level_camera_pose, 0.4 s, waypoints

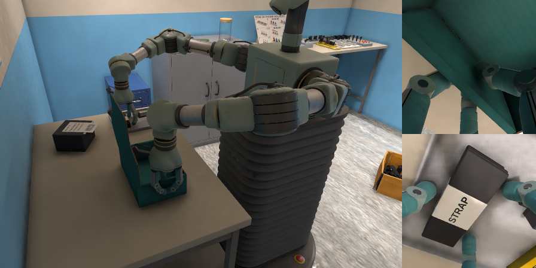R -321 580 1126, 0 100 1, 90 0 44, 77, tips 0 -47 147, 40 23 146, -40 23 146. L -89 555 637, -3 100 -1, -30 0 96, 5, tips 0 15 147, 4 -6 146, -7 -4 145. Base. Camera 602, 1 50 87, 100 -3 0
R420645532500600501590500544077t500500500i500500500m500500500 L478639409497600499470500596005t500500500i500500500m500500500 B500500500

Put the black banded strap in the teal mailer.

R420645532500600501590500544078t500501500 L477639409497600499473500596000t500485493i489513490m513508492
